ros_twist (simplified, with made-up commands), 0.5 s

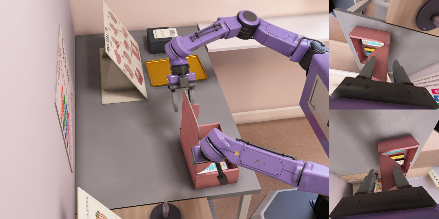R 597 -106 169, -4 52 -85, -100 -9 0, 50. L 578 142 170, 4 -52 -86, 100 7 0, 50. Camera 805 991 1186, -9 -73 -68, -99 13 0

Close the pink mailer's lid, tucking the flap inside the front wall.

right_twist: {linear: {x: -0.020, y: 0.043, z: 0.008}, angular: {x: 0.38, y: -0.09, z: 0.01}}
right_gripper: {position: 0.044}
left_twist: {linear: {x: -0.010, y: -0.045, z: 0.006}, angular: {x: -0.35, y: -0.14, z: -0.02}}
left_gripper: {position: 0.045}
